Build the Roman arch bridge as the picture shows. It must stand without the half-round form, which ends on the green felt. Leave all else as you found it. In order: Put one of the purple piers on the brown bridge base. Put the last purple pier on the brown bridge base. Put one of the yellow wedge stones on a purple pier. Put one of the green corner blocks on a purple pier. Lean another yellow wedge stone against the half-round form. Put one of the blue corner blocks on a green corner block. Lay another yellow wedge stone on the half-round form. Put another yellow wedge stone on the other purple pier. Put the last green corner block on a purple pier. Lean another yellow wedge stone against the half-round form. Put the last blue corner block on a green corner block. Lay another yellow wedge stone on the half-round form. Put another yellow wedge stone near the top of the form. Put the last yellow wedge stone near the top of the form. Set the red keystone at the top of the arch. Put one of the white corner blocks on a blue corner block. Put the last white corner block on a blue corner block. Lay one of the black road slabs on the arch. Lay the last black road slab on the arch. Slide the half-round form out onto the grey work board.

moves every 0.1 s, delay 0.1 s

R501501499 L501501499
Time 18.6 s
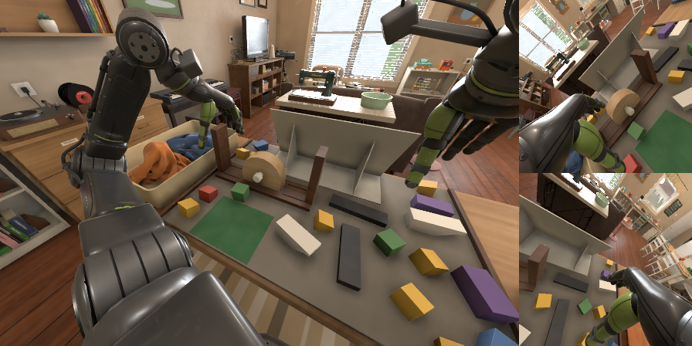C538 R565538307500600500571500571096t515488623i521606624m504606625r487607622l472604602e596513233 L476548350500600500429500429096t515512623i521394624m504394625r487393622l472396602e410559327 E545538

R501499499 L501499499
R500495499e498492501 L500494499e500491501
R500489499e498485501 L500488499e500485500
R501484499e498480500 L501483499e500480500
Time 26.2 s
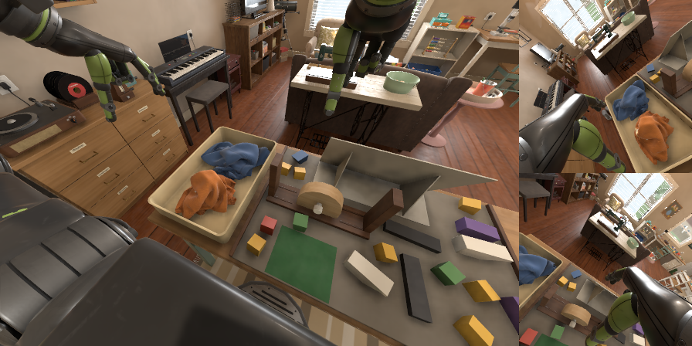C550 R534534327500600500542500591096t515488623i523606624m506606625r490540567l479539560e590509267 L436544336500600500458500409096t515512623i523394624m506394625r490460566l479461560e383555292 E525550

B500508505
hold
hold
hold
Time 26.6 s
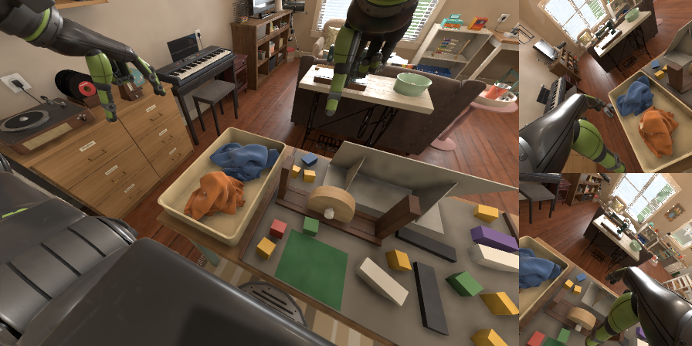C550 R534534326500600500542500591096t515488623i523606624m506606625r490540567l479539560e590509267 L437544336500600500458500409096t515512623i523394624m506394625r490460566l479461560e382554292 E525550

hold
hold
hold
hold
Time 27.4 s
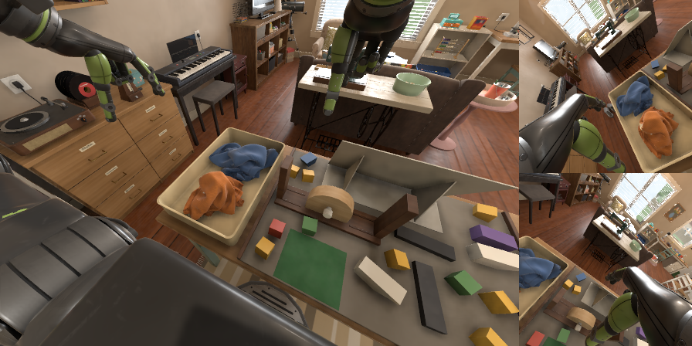C550 R533534327500600500541500591096t515488623i523606624m506606625r490540567l479539560e588509269 L435544335500600500459500409096t515512623i523394624m506394625r490460566l479461560e381555291 E525550

E415491
E389488
E377486
E382487
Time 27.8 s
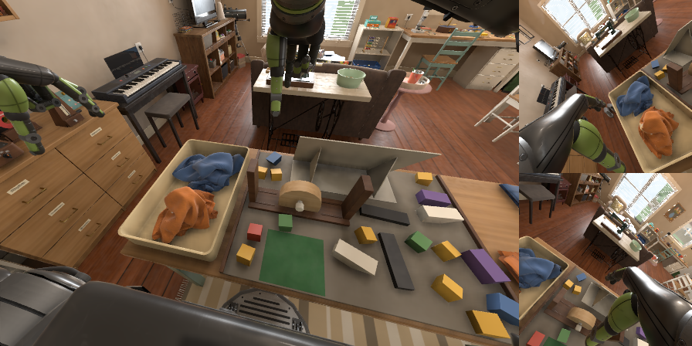C548 R503535332500600500513500599096t515488623i523606624m506606625r490540567l479539560e573509292 L407545311500600500487500401096t515512623i523394624m506394625r490460566l479461560e369555253 E508548

E405489
E440493
hold
L501501499
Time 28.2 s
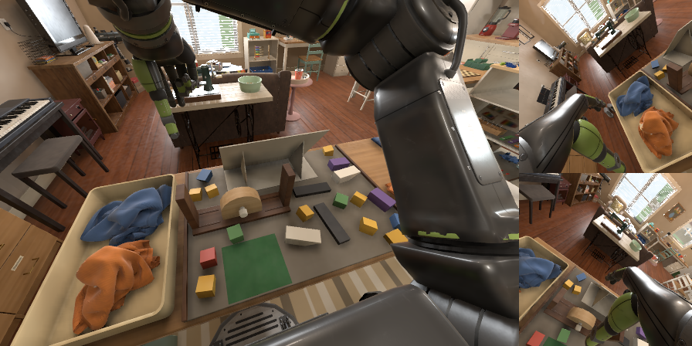C545 R459536323500600500469500595096t515488623i523606624m506606625r490540567l479539560e540511317 L382546263500600500531500405096t515512623i523394624m506394625r490460566l479461560e372556194 E482545

hold
hold
hold
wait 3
R501502498497501502500
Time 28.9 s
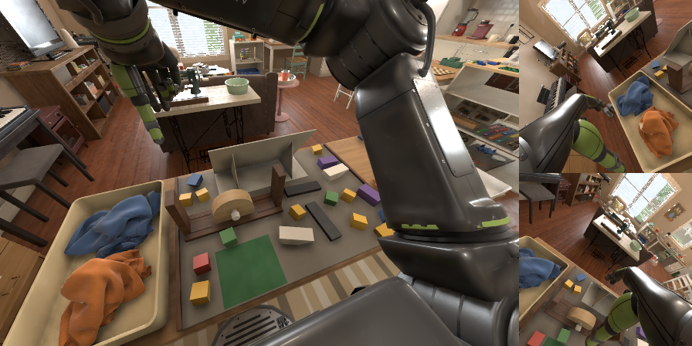C545 R456536321500600500465500594096t515488623i523606624m506606625r490540567l479539560e536511318 L381546258500600500535500406096t515512623i523394624m506394625r490460566l479461560e373557189 E480545

R499504496494501504500
R497506494491502506500e501502502
R495506492488503508500e502502502
R493506490484505509500e502505503
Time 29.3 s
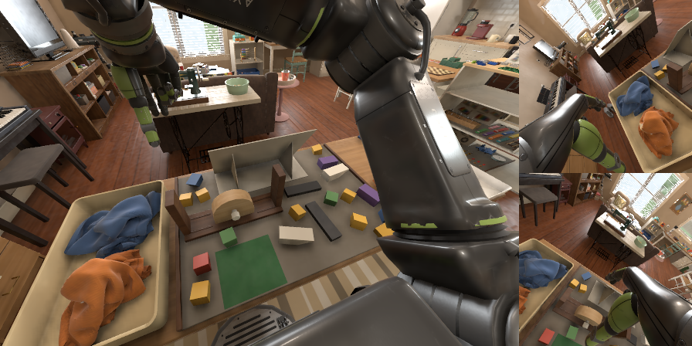C545 R455538319495600492467506594096t515488623i523606624m506606625r490540567l479539560e537512319 L381546258500600500535500406096t515512623i523394624m506394625r490460566l479461560e373557189 E480545

R492506487480506511500e503508505
R491505485476508513500e505510507
R490501484473510514500e506511507
R490498484469511514500e506513508
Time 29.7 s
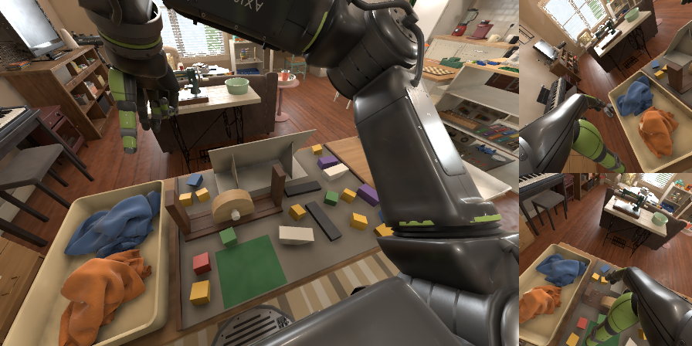C545 R449539312474588461474533591096t515488623i523606624m506606625r490540567l479539560e540517323 L381546258500600500535500406096t515512623i523394624m506394625r490460566l479461560e373557189 E480545

R490493484464513514500e507514508
R489486486460515513500e508515508
R490480489456517512500e508518509
R492474495452519511500e510520509
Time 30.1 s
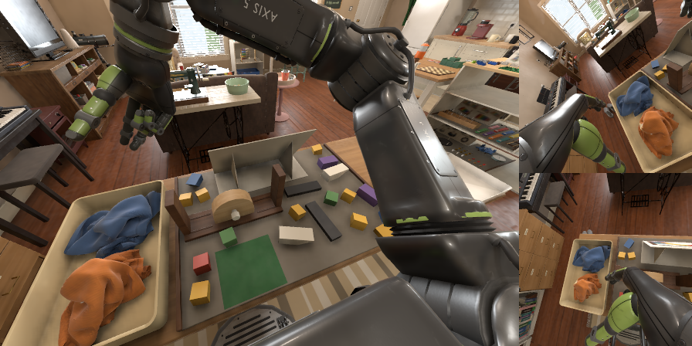C545 R443534305451555432479568570096t515488623i523606624m506606625r490540567l479539560e543523326 L380546258500600500535500406096t515512623i523394624m506394625r490460566l479461560e373557189 E480545

R494468503448520510500e512521508
R497464513444520508500e513521507
R501461524440520505500e513524507
R506461537436519503500e515524506
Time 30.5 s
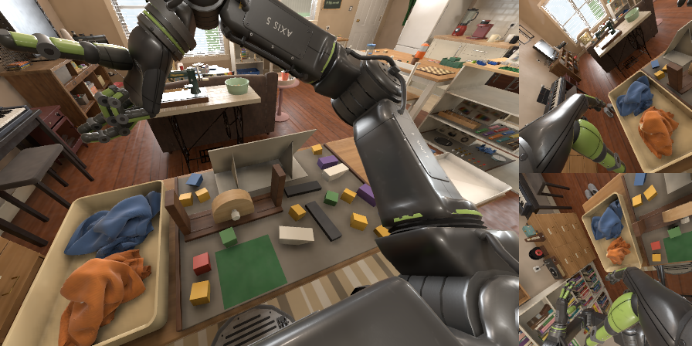C545 R438516308424482438479598498096t515488623i523606624m506606625r490540567l479539560e550535331 L380546258500600500535500406096t515512623i523394624m506394625r490460566l479461560e373557189 E480545

R510465549432517503500e516525505
R515471561429514503500e515527504
R521478573426511503500
R527488582423509503500
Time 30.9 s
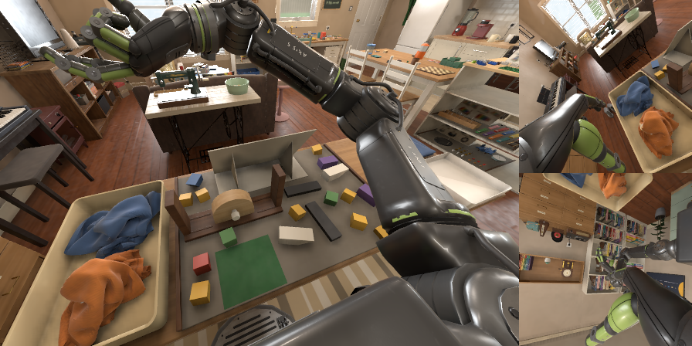C545 R442499334416446501467549420096t515488623i523606624m506606625r490540567l479539560e557547332 L380546258500600500535500406096t515512623i523394624m506394625r490460566l479461560e373557189 E480545

R532500590422508506500
R535513593422508509500
R535525590427509511500
R532531580435511511500
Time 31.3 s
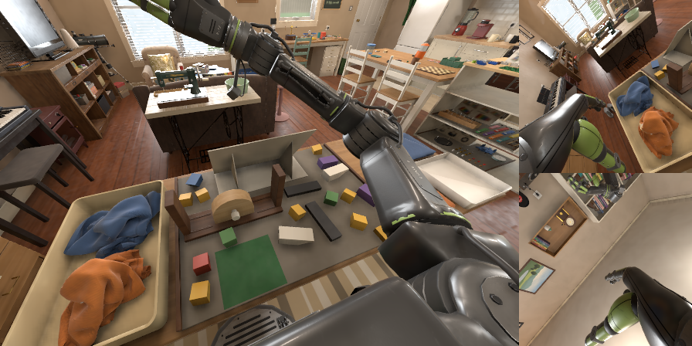C545 R454501370422472557458456421096t515488623i523606624m506606625r490540567l479539560e563556332 L380546258500600500535500406096t515512623i523394624m506394625r490460566l479461560e373557189 E480545

R526535567445513509500
R521535555454515506500
R516534544461516503500
R512532534467517501500
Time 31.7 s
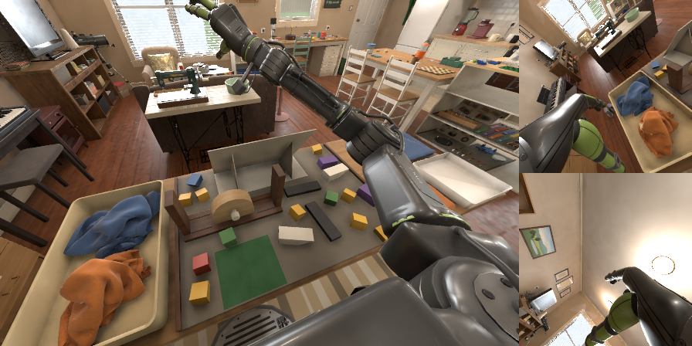C545 R466517402435522573460409491096t515488623i523606624m506606625r490540567l479539560e565559331 L380546258500600500535500406096t515512623i523394624m506394625r490460566l479461560e373557188 E480545

R510530527471517498500
R509528520473517497500
R509526514476518496500
R509524509478517496500e482485502 Le500496502
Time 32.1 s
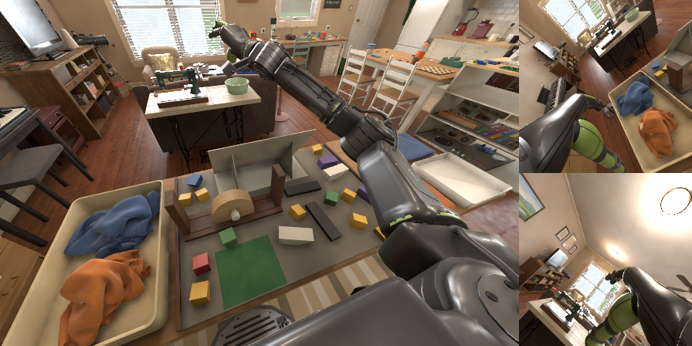C545 R471532415453556568464417543096t515488623i523606624m506606625r490540567l479539560e560557332 L380546258500600500535500406096t515512623i523394624m506394625r490460566l479461560e373557188 E480545

R511522504479517496500e484483501
R513520500480517496500e485484500
R512519497482517496500e482486500
R513515494484516496500e483485500
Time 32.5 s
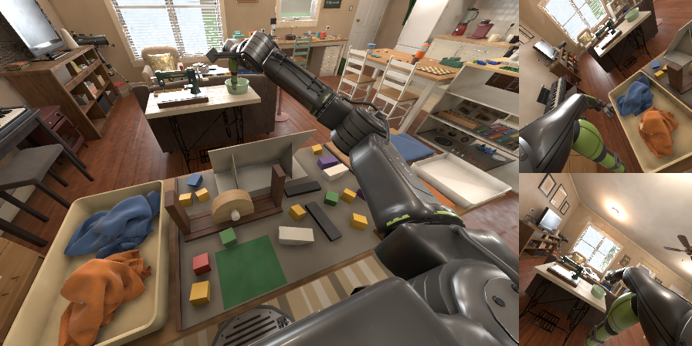C545 R475543417473579555475439575096t515488623i523606624m506606625r490540567l479539560e554552333 L380546258500600500535500406096t515512623i523394624m506394625r490460566l479461560e373557189 E480545

R513513492485515496500e485484499
R513511490486515496500
R513509489488514496500
R512508488489512497500
